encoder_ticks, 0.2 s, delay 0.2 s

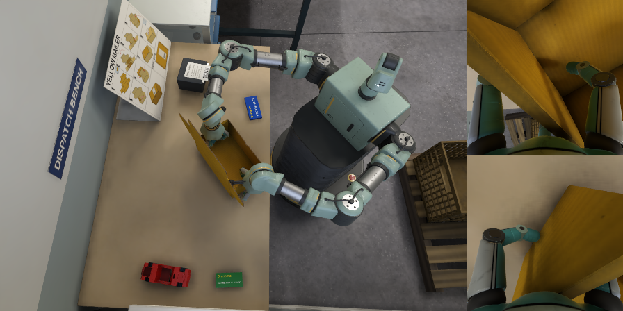R joints 103 43 -94 88 -120 117 99, 541 -271 12, 0 -1 -100, 6 100 0, 11, tips 0 -18 132, 14 7 130, -4 6 130. L joints 105 12 -97 77 -99 96 -57, 543 -24 18, 0 -19 -98, -4 -98 19, 68, tips 0 46 147, 35 -20 146, -33 -20 146. Torso joints 131. Base. Camera 816 203 1278, -22 -27 -94, -80 61 1
3224,2538,980,3052,677,3384,3179,11,0,-18,132,14,7,130,-4,6,130,3241,2180,949,2923,920,3136,1395,68,0,46,147,35,-20,146,-33,-20,146,131,0,0,2048

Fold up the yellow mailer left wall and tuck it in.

3223,2538,980,3052,676,3383,3180,37,0,-26,132,23,12,131,-24,15,131,3238,2179,948,2921,920,3136,1393,119,0,62,146,60,-34,146,-62,-36,145,131,0,0,2048
